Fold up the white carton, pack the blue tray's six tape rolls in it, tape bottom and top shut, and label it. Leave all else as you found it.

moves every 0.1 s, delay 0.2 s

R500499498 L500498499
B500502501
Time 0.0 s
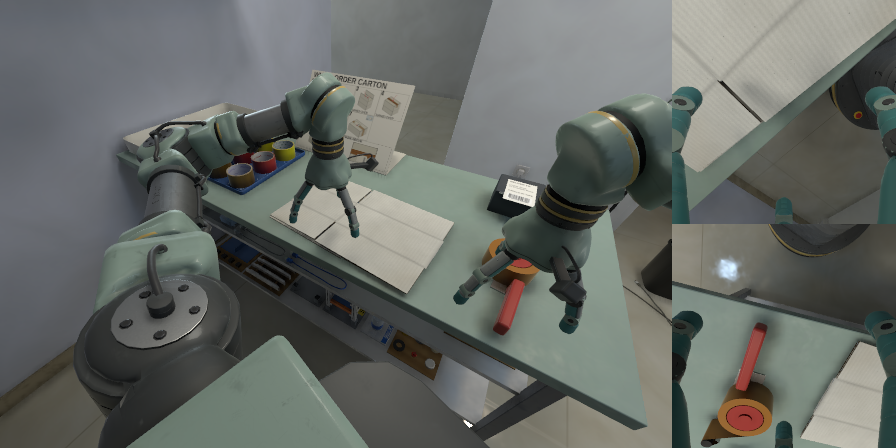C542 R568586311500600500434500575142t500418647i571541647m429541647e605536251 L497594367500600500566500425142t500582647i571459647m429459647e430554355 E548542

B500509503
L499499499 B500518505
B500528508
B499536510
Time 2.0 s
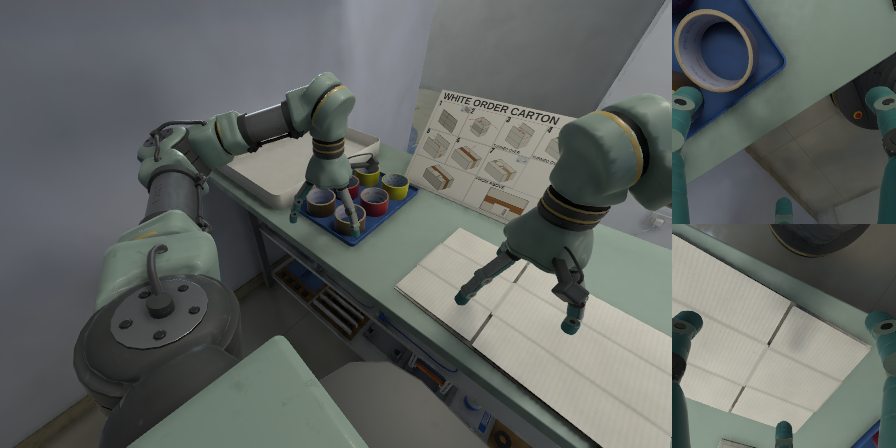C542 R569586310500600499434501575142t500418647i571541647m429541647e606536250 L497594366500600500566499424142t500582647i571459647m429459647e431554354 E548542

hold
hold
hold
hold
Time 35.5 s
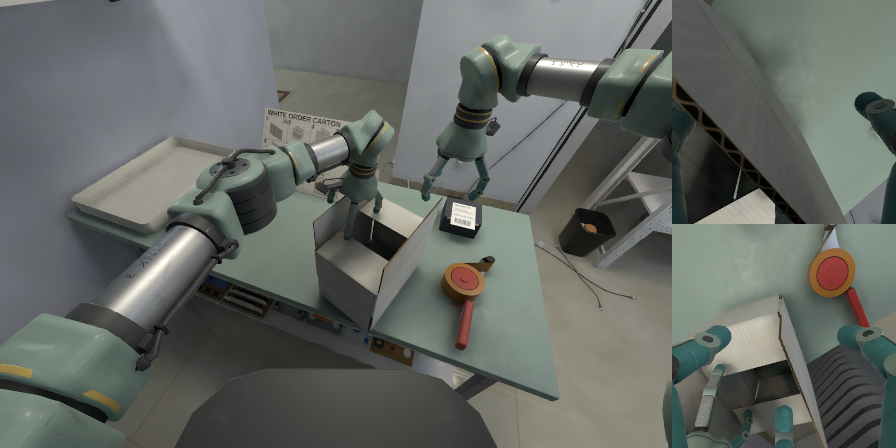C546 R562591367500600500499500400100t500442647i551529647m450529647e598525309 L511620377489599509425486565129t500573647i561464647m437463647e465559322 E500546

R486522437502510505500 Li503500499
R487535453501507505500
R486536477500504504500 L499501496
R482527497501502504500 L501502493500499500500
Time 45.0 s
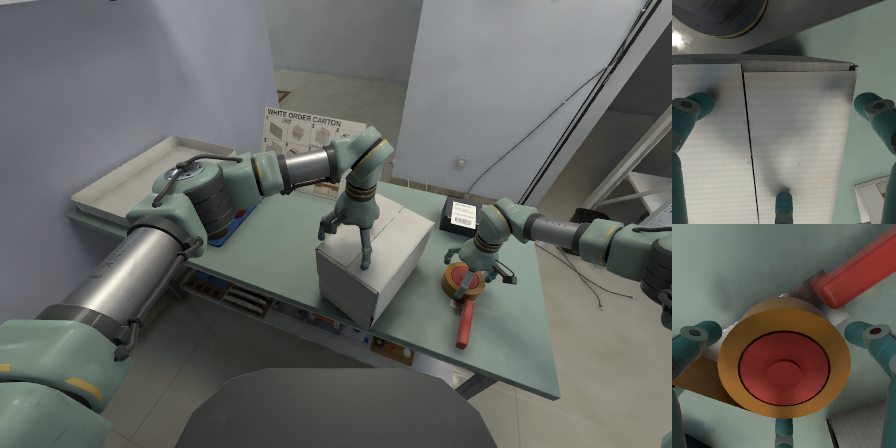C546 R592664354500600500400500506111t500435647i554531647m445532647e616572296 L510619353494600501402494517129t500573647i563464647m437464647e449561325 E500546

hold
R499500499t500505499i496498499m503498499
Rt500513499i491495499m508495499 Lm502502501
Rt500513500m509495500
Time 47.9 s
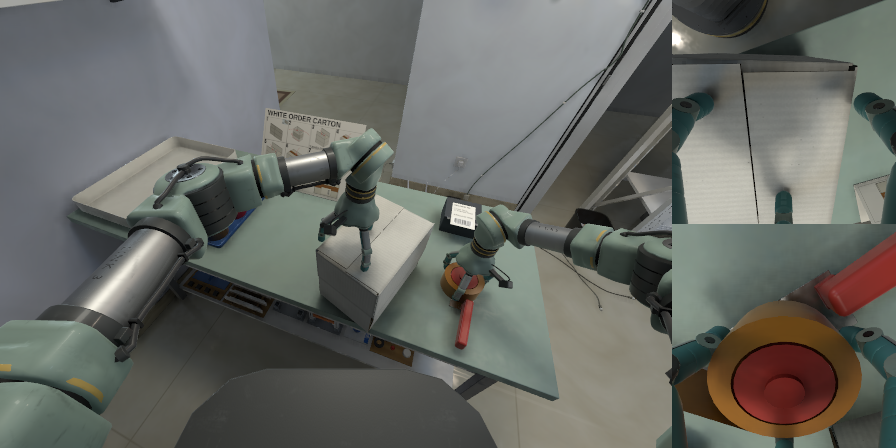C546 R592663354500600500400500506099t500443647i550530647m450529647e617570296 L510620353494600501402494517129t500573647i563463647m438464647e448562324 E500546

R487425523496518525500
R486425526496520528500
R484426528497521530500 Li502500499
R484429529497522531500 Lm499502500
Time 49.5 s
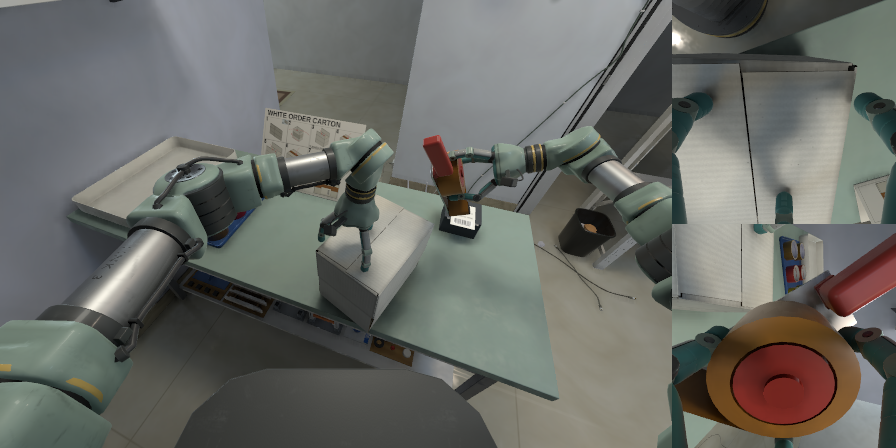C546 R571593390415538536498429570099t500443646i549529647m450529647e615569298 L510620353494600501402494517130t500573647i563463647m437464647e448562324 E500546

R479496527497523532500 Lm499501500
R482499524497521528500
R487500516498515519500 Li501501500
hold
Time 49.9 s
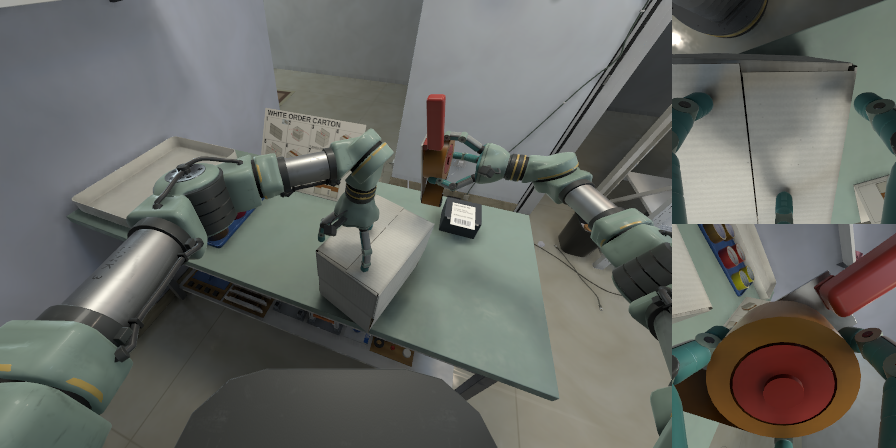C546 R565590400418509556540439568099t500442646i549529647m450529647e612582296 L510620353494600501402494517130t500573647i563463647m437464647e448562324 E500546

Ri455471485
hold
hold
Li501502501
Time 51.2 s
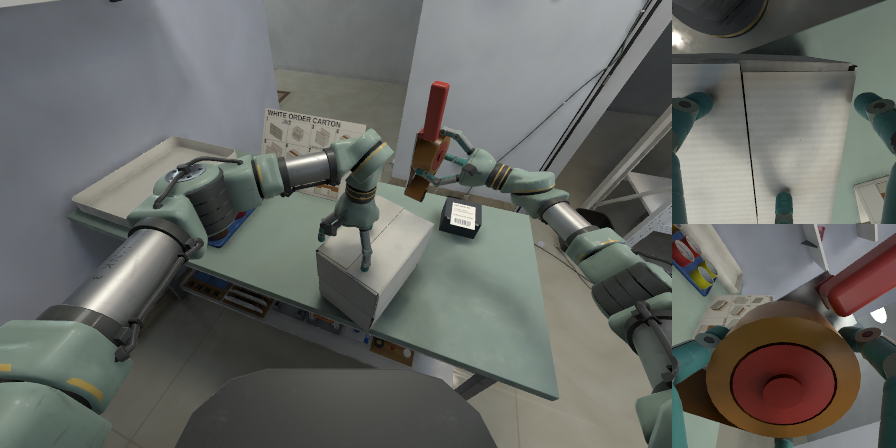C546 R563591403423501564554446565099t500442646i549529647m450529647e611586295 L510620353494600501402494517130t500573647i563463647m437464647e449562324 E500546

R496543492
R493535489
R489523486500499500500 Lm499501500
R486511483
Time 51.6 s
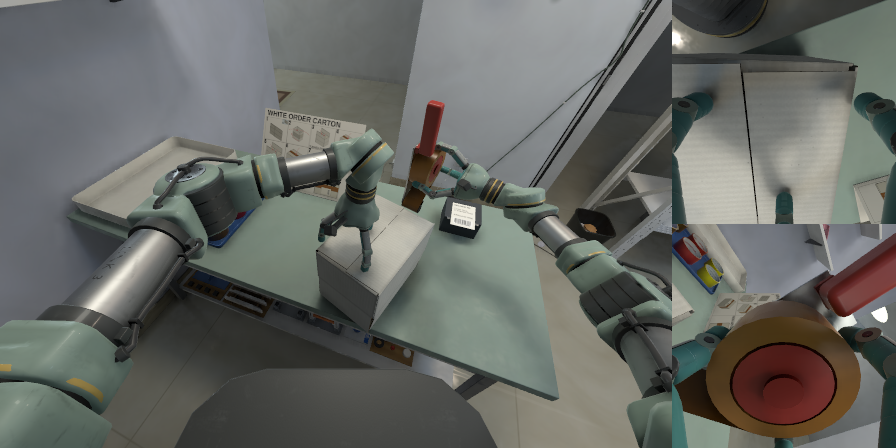C546 R562603402423500564554446565099t500442646i549529647m450529647e608593293 L510620353494600501402494517130t500573647i563463646m437464647e448562324 E500546

R485501482
R489489485500500500500 Li500502501
R493476491
R494467494
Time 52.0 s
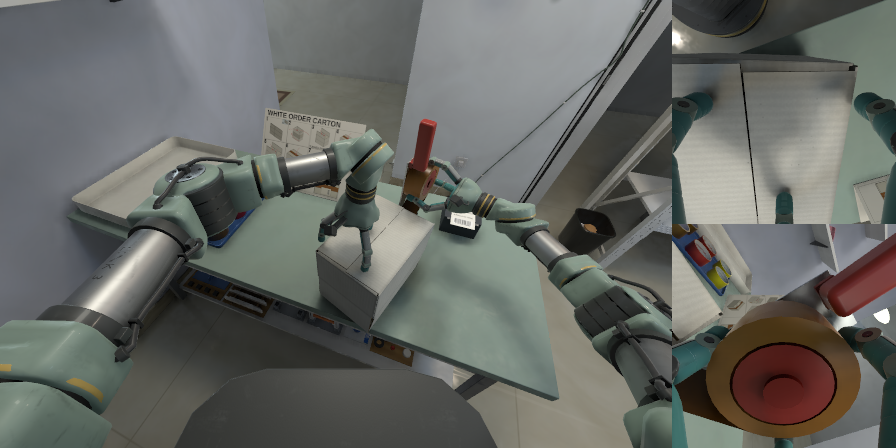C546 R559608397423500564553445564099t500443646i550529647m451530647e610596289 L510620353494600501402494517130t500573647i563463646m437464647e448562324 E500546

R495463496
R495463496 Lm499500499
R495465495 Lm499499500
R492478492
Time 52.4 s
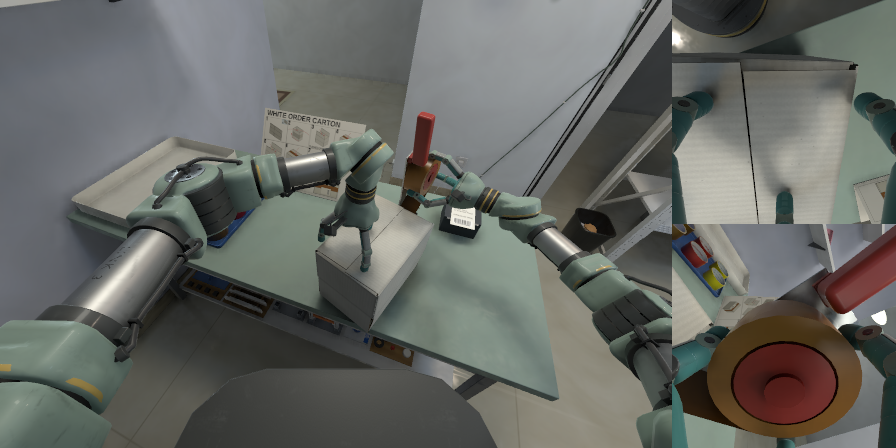C546 R558599396423500564553444563099t500443646i551528647m452531647e614591288 L510620353494600502402494517130t500573647i564464646m437465647e448562324 E500546

R489492488 Li498501502
R485502482 Lm499498500
R481505477
R477505472
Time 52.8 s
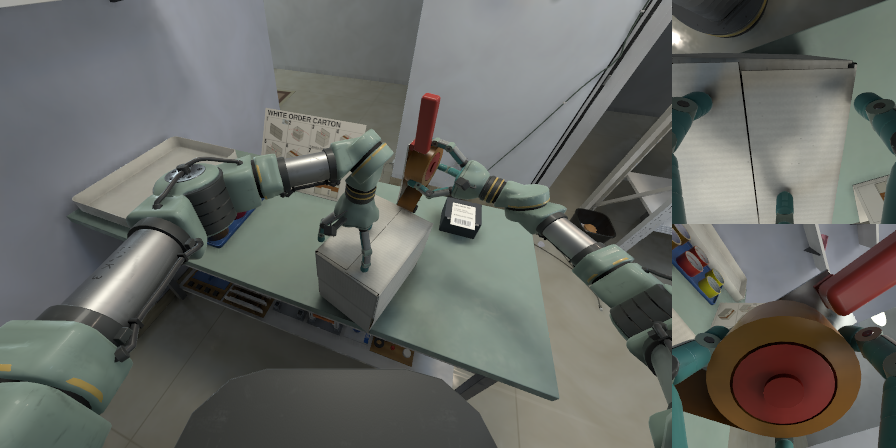C546 R557593394423500564553445565099t500442646i550529647m450529647e616589287 L510620353494600501402493517130t500573647i564463646m437465647e449562324 E500546

R474505468
R472504466 Li498503501m499499500
R472504466 L497505500501501502500
R479504475 L496495502501503501500
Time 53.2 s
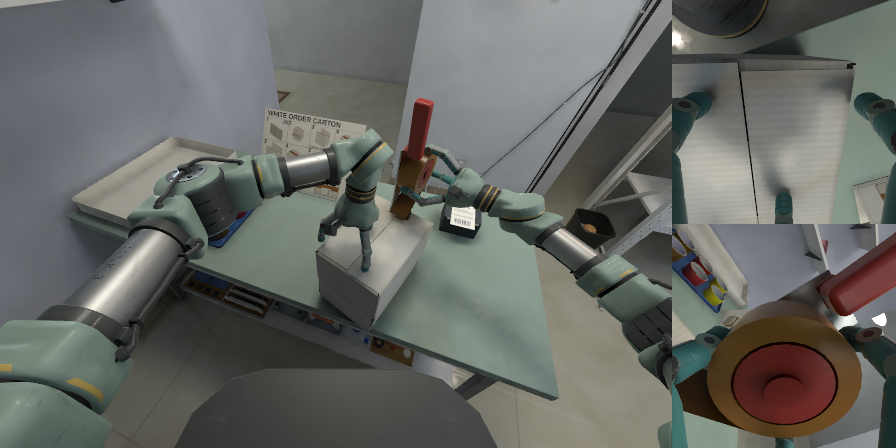C546 R549593386423499564554447565099t500443646i550530647m451529647e620591281 L510620353493600501402493517131t500573647i564463647m436463646e449562325 E500546

R488504485 L494486505500507499500
R495504494 L492486509499512496500i498504500
L490490513498517493500i500500499m501501500
L488498514497519492500
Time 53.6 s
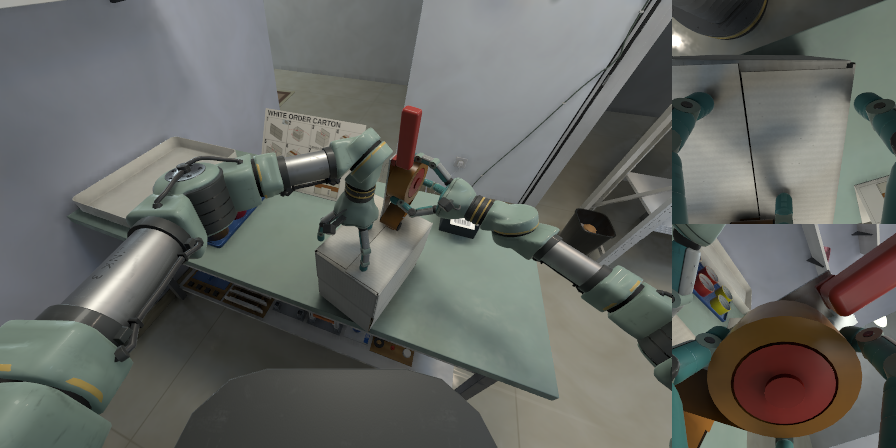C546 R543593378423499564554447565099t500443646i550530647m450529647e622591278 L509619354494600501402494521130t500573647i563465648m436463646e447560325 E500546

L487502515496521491500i501498499
L487503516496521491500
L489503516496521490500i501499500
L489504516496520490500
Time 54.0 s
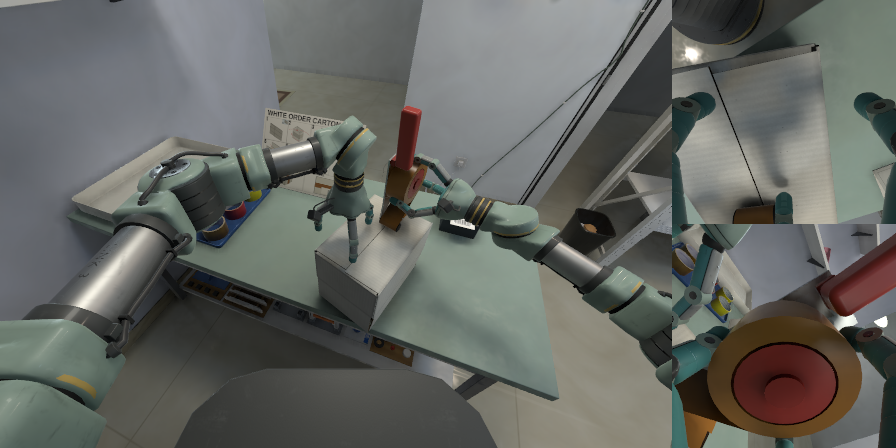C546 R543593378423499564554447565099t500443646i550530647m450529647e622591278 L506618359503600497409504541129t500573647i563464647m437464646e443561325 E500546

L490507514496519491500
L492514510497514493500
L495520505
L497518501
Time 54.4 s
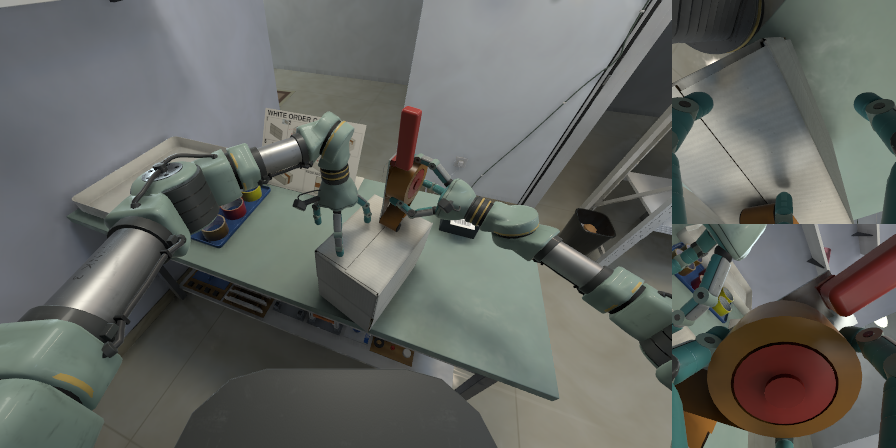C546 R543593378423499564554447565099t500443646i550530647m450529647e622591278 L503620364512599491421515559130t500573647i564464647m437464646e441562324 E500546

hold
hold
Li499503501
Li499504501
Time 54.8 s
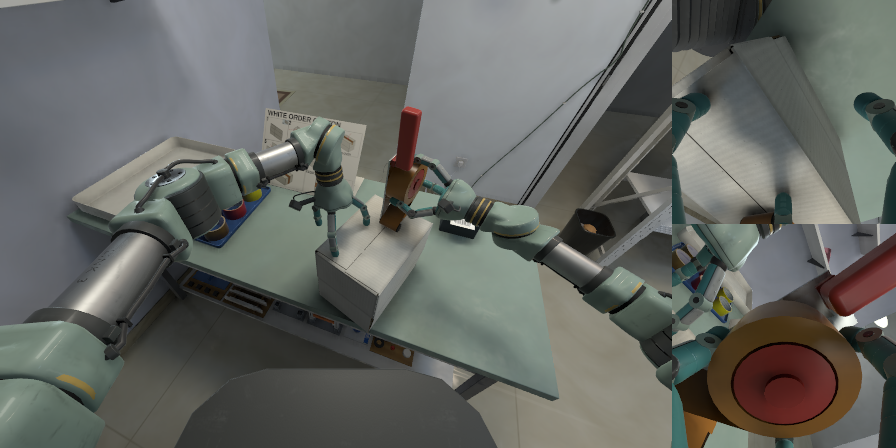C546 R543593378423499564554447565099t500443646i550530647m450529647e622591278 L503623365515598488424519563132t500573647i564461646m436462646e442564325 E500546

Lm501502501
R493503493502500498500 Li498505501m501503501
R483502480505500496500
R473502467508500493500 Li498506502
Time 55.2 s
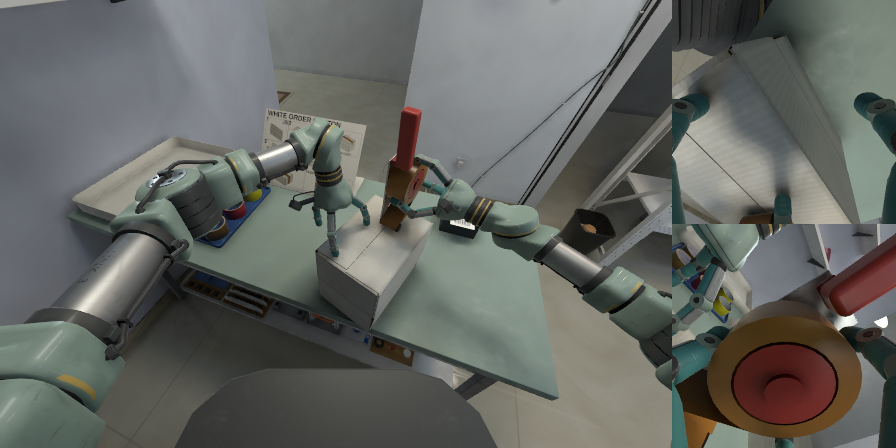C546 R543593378423499563554447565099t500443646i550530647m450529647e622591279 L503623365515598488425520563132t500573647i564461646m436462646e442564325 E500546

R466501459509500492500 Lm501504502
R464501456510500491500 Li497507503
R464502456509500491500
R464502456509500491500 Li497507502m501504501
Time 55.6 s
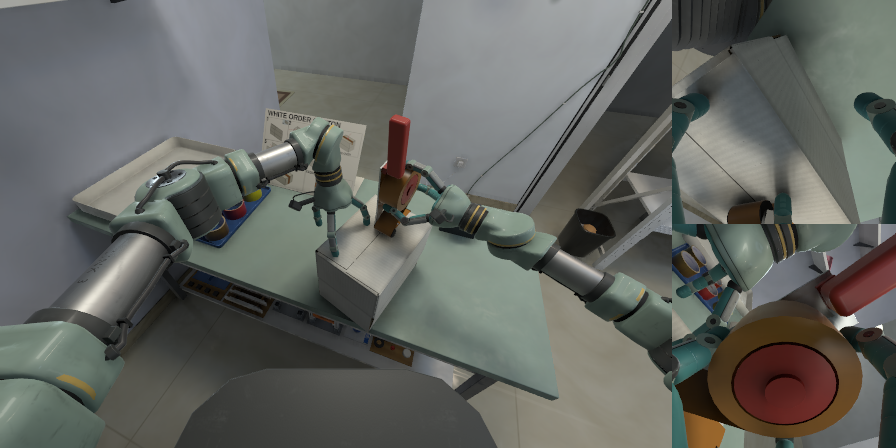C546 R535593369423499564551439561099t500443646i550530647m451530647e624590276 L503623365516598488425520563132t500573647i564461646m436462646e442564325 E500546

R464502457509500492500 Li498508502
R463502456509500492500e500492508
R463502456509499492500i454470485m545470485e497493512 Li497508502
R464501457509499492500 Lm501504501
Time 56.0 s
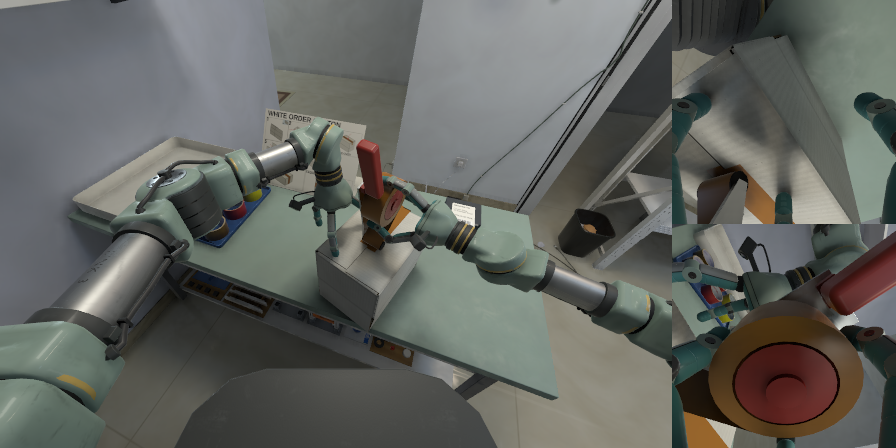C546 R526592357423499564546430555099t500444646i551530647m451531647e626588276 L503623366516598488425520563131t500573647i564462647m436463647e442564325 E500546

R466502459508499492500
R468502461508500493500i453471485m544469486 Li497508502
R469502463507500493500 Li496509502
R470502464507500493500
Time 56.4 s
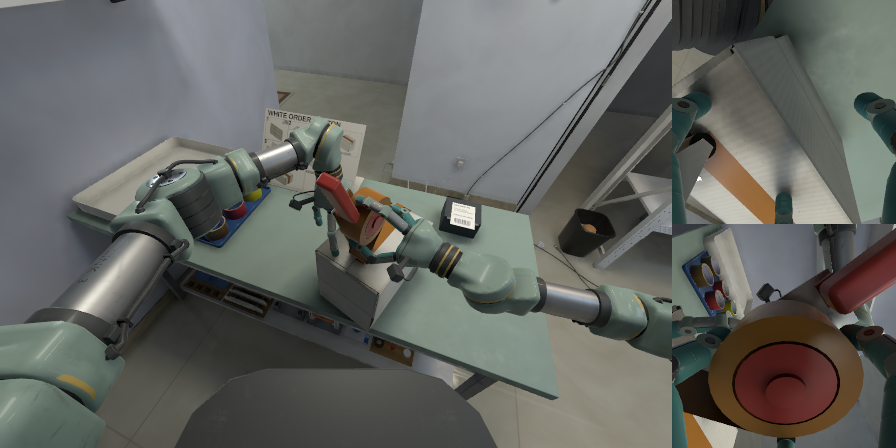C546 R513591342423499564539421546099t500444646i551529647m452531647e623586281 L503623365516598488425520563131t500573647i564462647m437463647e442564325 E500546

R471503465507500493500e481513515
R473504468508499492500i452472484m543468485e480513514 Lm502504501
R477506473510499492500e481511513
R480504477512500491500e482512511
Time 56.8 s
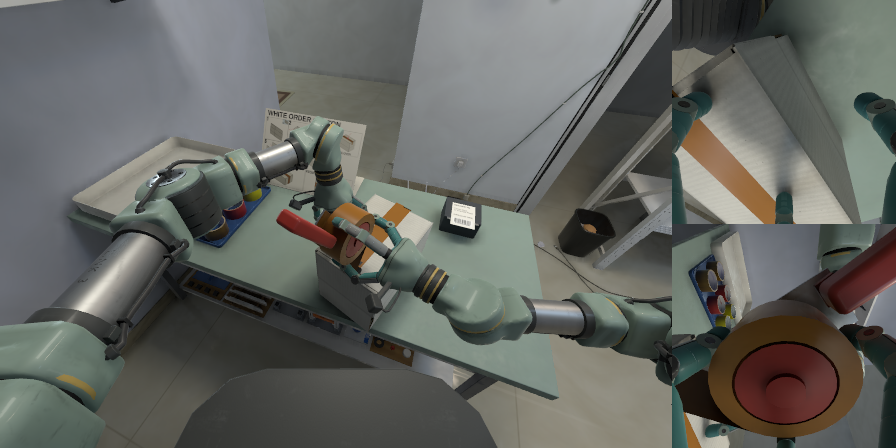C546 R504592331423499564533414539099t500443646i551529647m452530647e618590285 L503623365516598488424520562131t500573647i564463647m436464647e442564325 E500546

R482505479513500490500i455473485m546472485
R483506480513500489500 Li495508501
R485510482514500489500
R486513484514500488500 Lm502503500
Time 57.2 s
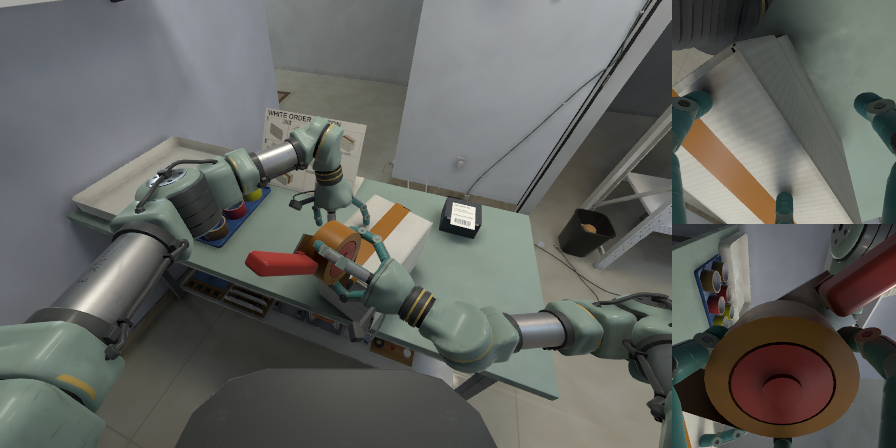C546 R498594323423500564523407528099t500442646i549529647m450528647e612595288 L503623365516598488424520562130t500573647i564464647m437464647e442564325 E500546

R488517485515500488500 Li494508502
R494516493514500488500 Lm502502501
R503514505512500490500e504494501
R509513511508500493500e510489500
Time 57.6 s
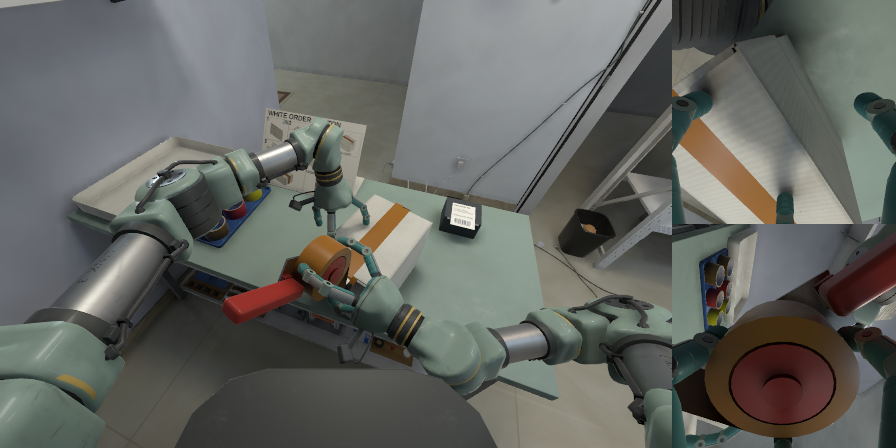C546 R494599318423500564511401512099t500442646i549529647m450528647e608599289 L503623365516598488424520562130t500573647i564464646m436465646e442564325 E500546

R508516511e509494497 Li494508503
R506521507i456471485m547474485e505503493 Lm503501501
R504524505e502507491 Li495508503
R506519508499500502500i458470485m548476485e504504491
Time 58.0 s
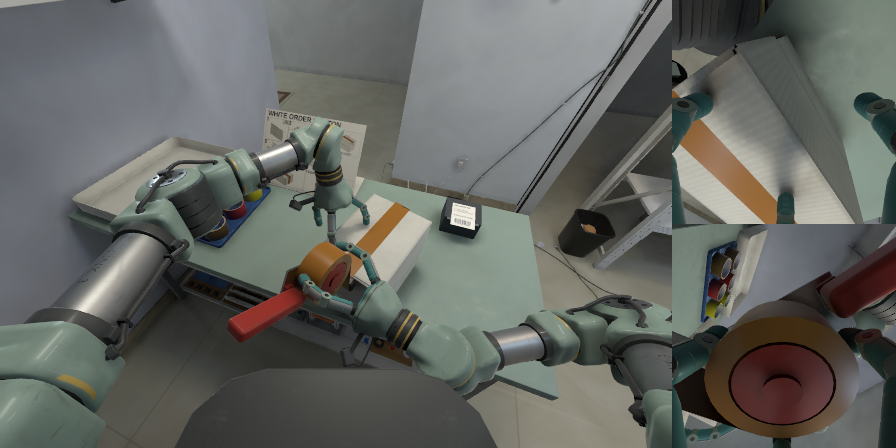C546 R495603320423500563504400505099t500442646i548530647m449526647e610597289 L503623366516598488424520562130t500573647i563464646m435465646e442564325 E500546

R511509514492500507500 Lm505500502
R517498520485501512500 Lm506500502
R520492524481501515500 Li496508503
R521490525480501516500 Li496508502m506500501
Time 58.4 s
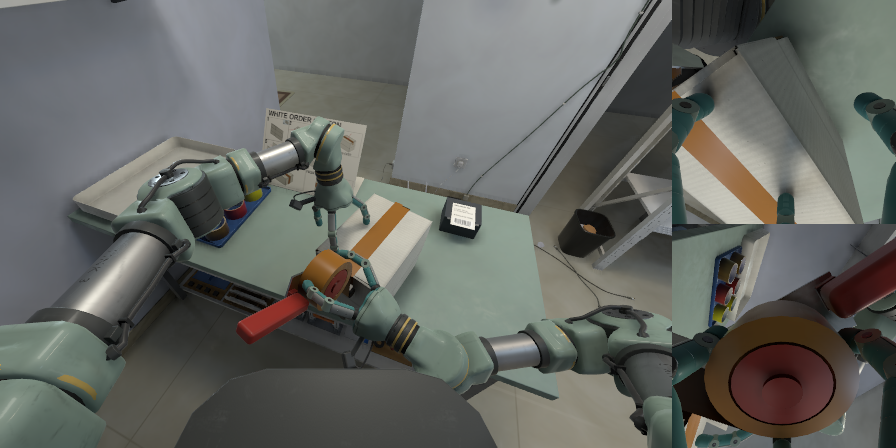C546 R496610321422500563508401509099t500441646i548530647m449526647e611600286 L503623366515598487424520562130t500573647i562463647m435465646e443564325 E500546

R521489525479500517500i458469485m548477485e515489491 Lm507500501
R518490521483500514500e513490493
R512492515490501509500e508493497
R508495509497501503500 Li496509502
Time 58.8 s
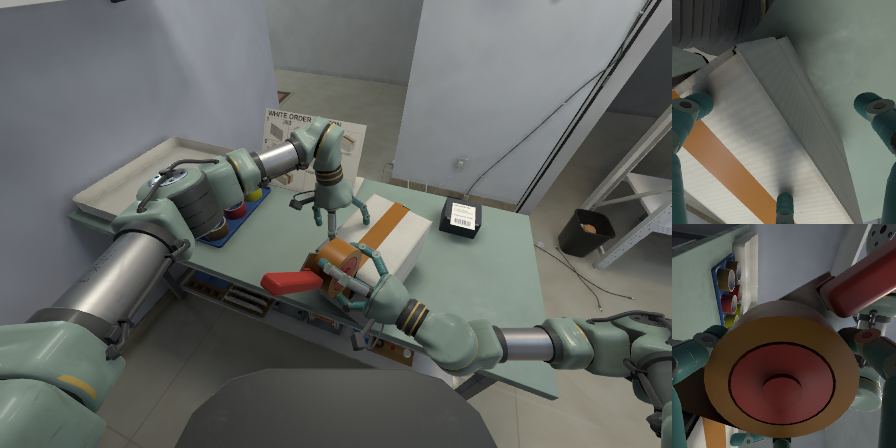C546 R502607329422500563529411535099t500441646i548529647m449526647e617597281 L503623366515598487424520562131t500573647i563463647m436464646e443564325 E500546

Lm507500502
hold
Ri459470486m548478486 Li497509502
R501496501
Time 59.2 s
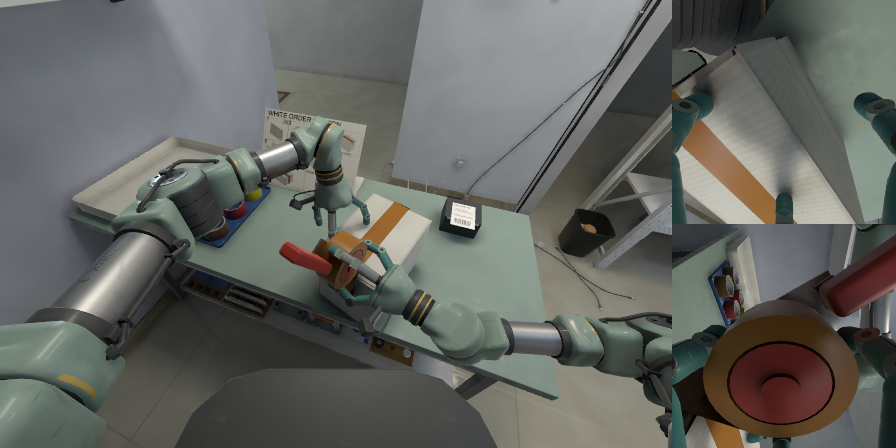C546 R504607331422500563534416542099t500440646i548528647m449526647e618596280 L503623366515598487424520562130t500573647i563463647m436463646e443564325 E500546

R493489487502500498500
R486479475500498498500
R484463480495493497500
R487450495490488495500i456471485
R496445508488484493500
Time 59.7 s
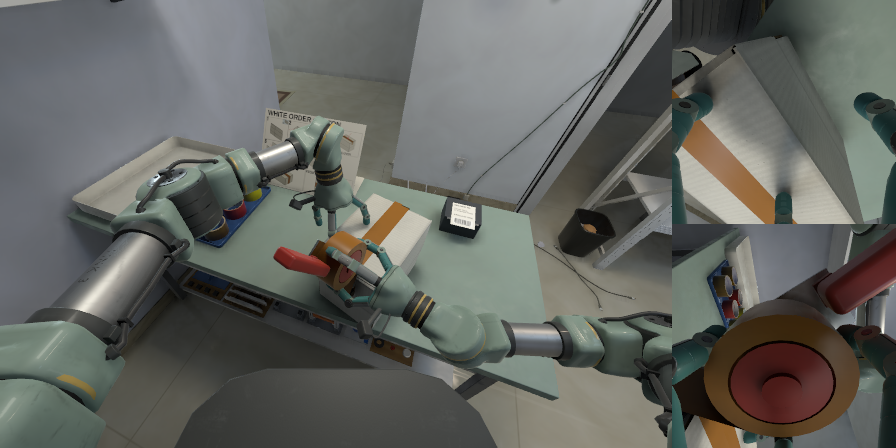C546 R502603326422501563533416542099t500441646i551527647m452528647e617595283 L503623365516598488424520562130t500573647i564463647m437463647e442564324 E500546

R506449512490481491500 Li496510501m506501501
R513454510492479490500m544475486
R522461509495478489500
R529469507499476487500i454473485m544474486 Li496510502
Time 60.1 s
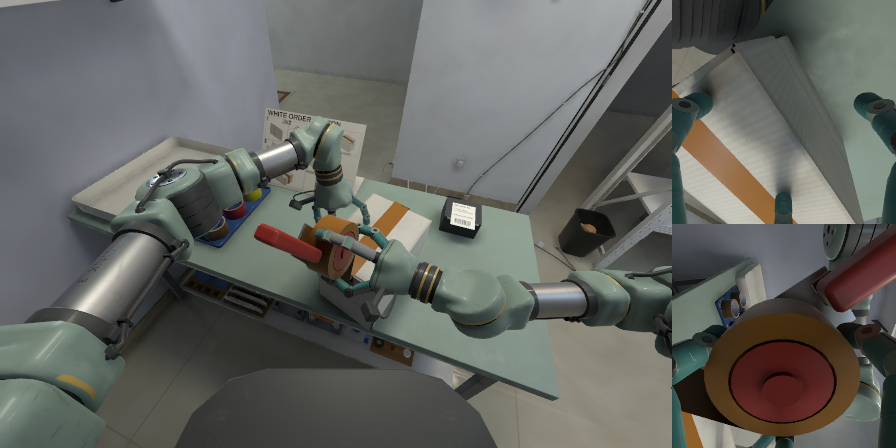C546 R501588327413514547518420557099t500441646i551526647m452529647e622569291 L503623365516598488424520562130t500573647i564463646m437463647e442564324 E500546

R537478506502475486500
R545490505506473484500e505425485
R552501504508471482500e501443487
R558515504511470479500e500466491
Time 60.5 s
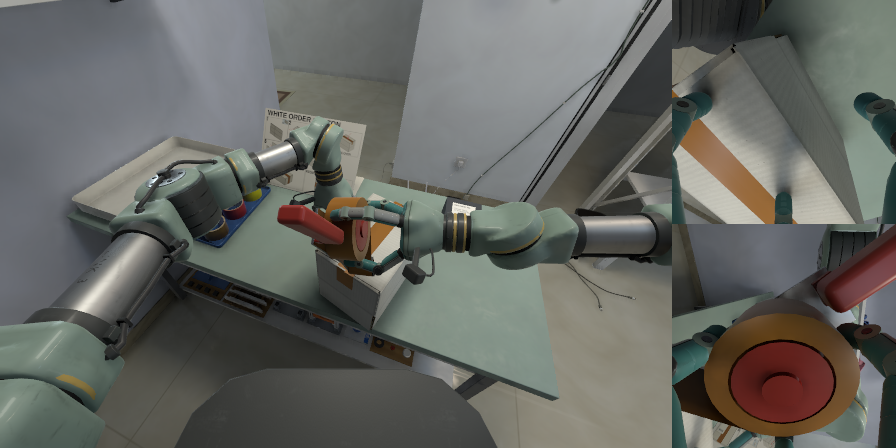C546 R510580329406527523491420559099t500441646i551527647m452528647e626540288 L503623365516598488424520562130t500573647i564463646m437463646e442564324 E500546

R561525504513470478500e501487495 Li495510503
R562536506514471478500e501504500
R562543508514473478500e500514504 Lm505502502
R561548510514475478500e497514508
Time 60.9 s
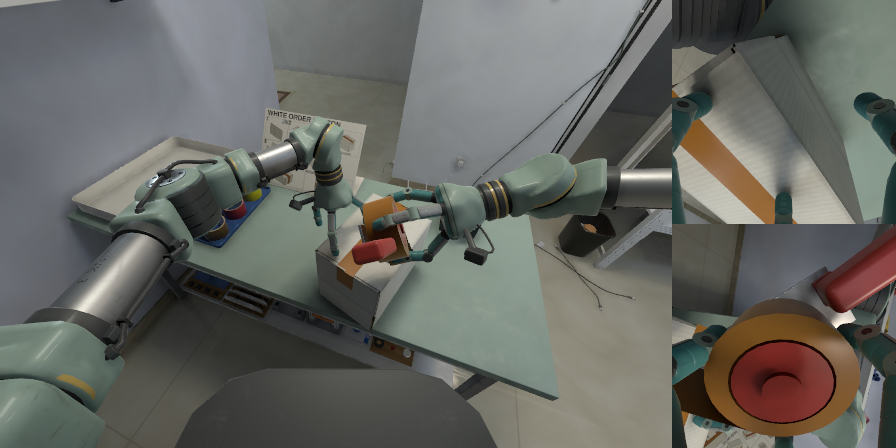C546 R528584329411545497458418540099t500441646i551527647m452528647e627533285 L503623365516598488424520562130t500573647i564463646m437463646e442564324 E500546

R560549511515476478500i454473485m543473486e495515511
R558551513515477478500e493513513 Li495510502
R556552515514478478500e491512515
R555553518514479479500e491516515
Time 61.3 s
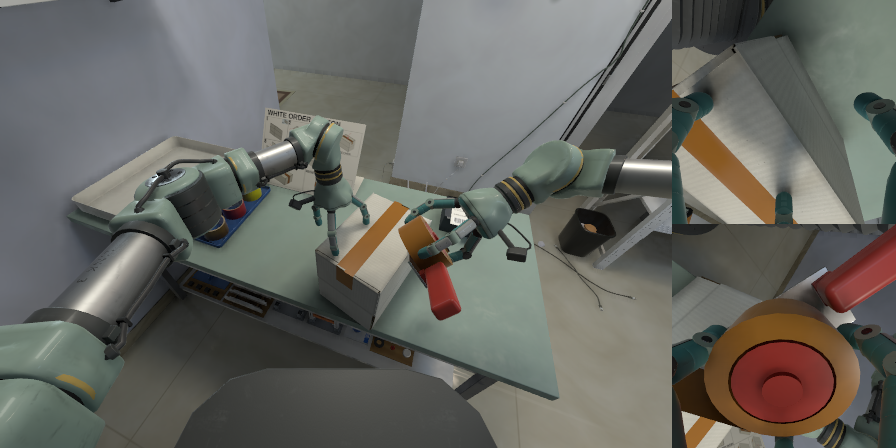C546 R548599332426565483433427511099t500441646i551527647m451528647e627537286 L503622365516598488424520562130t500573647i563463647m437464647e441564324 E500546

R554554519514480479500
R553554520514481479500
R552554520514481479500e490518514
R552554523514482478500
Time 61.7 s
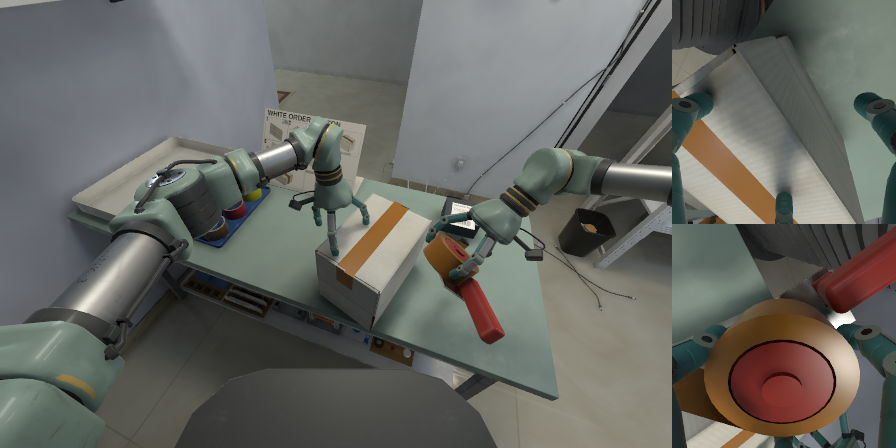C546 R566617337447582481419444484099t500441646i550527647m451528647e625542290 L503623365516598488424520562130t500573647i563464647m437464647e441564324 E500546

R551553525514483478500
R550552527514484478500e487523517
R549552528514484478500e486526515
R548552527514484478500
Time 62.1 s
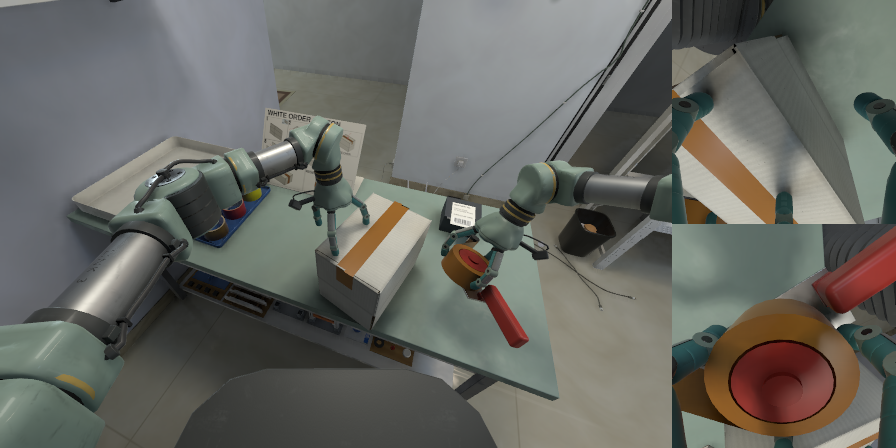C546 R583635345470594486414467461099t500441646i550527647m451528647e621547295 L503622365516598488424520562130t500573647i563464647m437464647e441564324 E500546

R544552525513485479500
R532550518509489485500
R519546511
R508539504 Lm505501501
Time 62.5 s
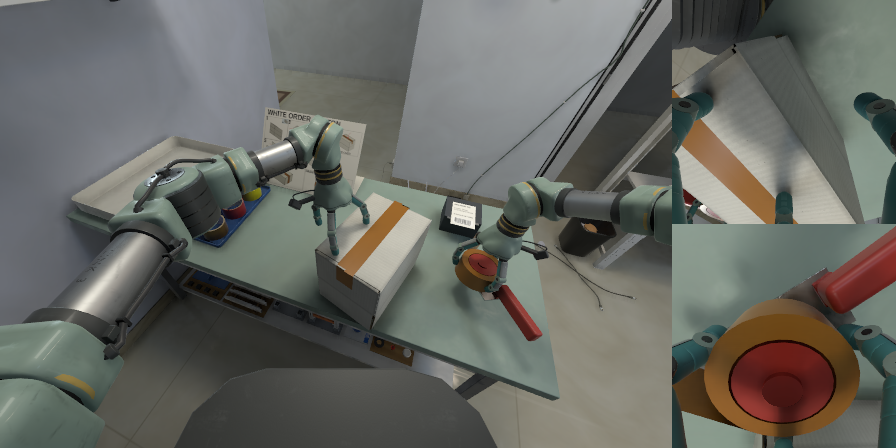C546 R599651354494600497418493443099t500441646i550527647m451528647e617555298 L503622365516598488424520562130t500573647i563463647m437464647e441564324 E500546

R502531501502499498500t500528497i466480493m532479493
R499519500t500508500i490494500m510494500
Rt500499500i501500500m499500500
R499501499t500498500i502501500m499501500 Lm505501502
